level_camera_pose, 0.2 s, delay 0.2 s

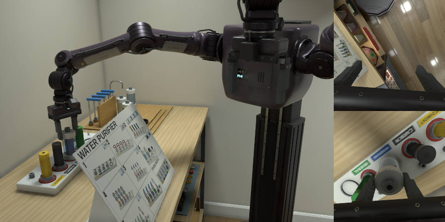R -387 452 1095, 0 100 0, -70 0 -72, 52. L 193 185 670, 0 100 0, 68 0 -74, 110. Base. Camera 1363, -1 32 95, 100 2 0
R403613524500600500430500428052 L548546418500600500568500426110 B500500500

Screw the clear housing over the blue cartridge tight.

R403613524500600500400500499042 L548546417500600500568500426110
